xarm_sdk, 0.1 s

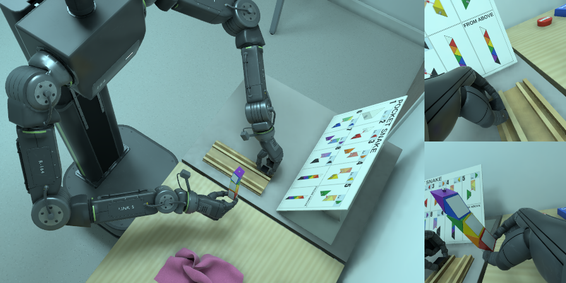R 552 -47 92, 28 80 -52, 95 -19 23, 10, tips 13 23 104, 13 54 106, 5 38 53, -9 36 47, -18 35 43. L 580 116 30, -1 -39 -92, -100 0 1, 12, tips 13 -22 105, 13 -57 106, 5 -36 63, -8 -34 55, -18 -33 50. Base. Camera 700 -488 1292, -22 41 -88, 83 55 5
right.set_servo_cartesian([551.5, -47.4, 92.4, 155.8, -55.2, 99.2])
right.set_gripper_position(103)
right.move_thumb(13.2, 23.4, 103.7)
right.move_index(13.3, 53.9, 105.6)
right.move_middle(5.4, 37.7, 52.6)
right.move_ring(-8.7, 35.7, 46.7)
right.move_little(-18.3, 35.2, 43.0)
left.set_servo_cartesian([580.4, 115.9, 29.7, 179.6, -22.9, -89.7])
left.set_gripper_position(128)
left.move_thumb(12.9, -21.8, 104.5)
left.move_index(12.6, -56.6, 105.6)
left.move_middle(5.1, -36.4, 62.5)
left.move_ring(-8.1, -33.9, 55.5)
left.move_little(-17.9, -33.2, 50.2)
base.move(0.0, 0.0, 0.0)

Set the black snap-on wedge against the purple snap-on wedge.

right.set_servo_cartesian([551.5, -47.2, 92.6, 155.9, -55.2, 99.2])
right.set_gripper_position(0)
right.move_thumb(14.6, 37.6, 99.2)
right.move_index(15.1, 39.7, 100.9)
right.move_ring(-9.0, 35.1, 47.0)
right.move_little(-18.0, 35.2, 43.1)
left.set_servo_cartesian([580.3, 115.7, 29.9, 179.6, -23.0, -89.7])
left.set_gripper_position(0)
left.move_thumb(12.9, -25.2, 104.5)
left.move_index(12.6, -53.6, 105.5)
left.move_middle(5.0, -36.6, 63.0)
left.move_ring(-8.9, -33.4, 55.1)
left.move_little(-17.6, -33.4, 50.3)
base.move(0.1, 0.2, 0.0)
